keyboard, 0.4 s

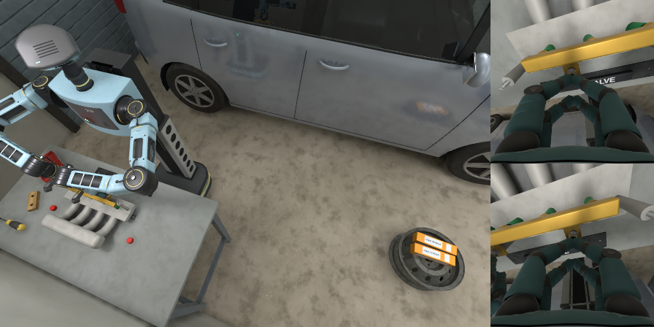R -839 992 464, 12 98 16, -82 1 57, 0, tips 18 -4 130, 19 7 130, -19 6 130, -19 -4 130. L -699 992 411, 11 98 16, -82 0 57, 0, tips 18 5 130, 19 -6 130, -19 -3 130, -19 7 131. Base. Camera 1950, -6 88 47, 100 6 0

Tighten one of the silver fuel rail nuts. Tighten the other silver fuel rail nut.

R> d4 f1 s15 e51 L> d4 s15 e51 middle 0 1 1
